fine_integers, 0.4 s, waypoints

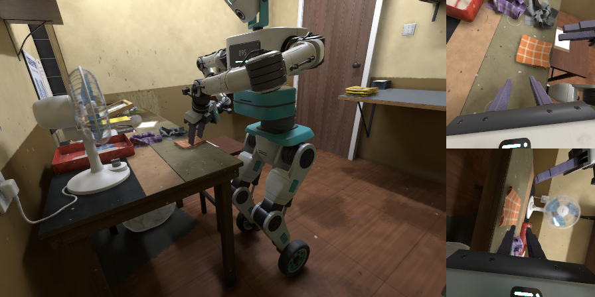R 258 -290 825, 92 28 -28, 27 9 96, 29. L 361 -77 828, -1 -49 -87, -89 -39 23, 50. Base. Camera 707 748 1134, -47 -80 -38, -85 53 -6
25839,-29007,82486,12285,16645,12408,2949,36073,-7654,82795,22747,-14034,3597,4996,0,0,0

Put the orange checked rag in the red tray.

19948,-26827,80578,12527,15095,12092,2949,35729,-12274,82109,21767,-16259,4120,4996,-56,1,-1
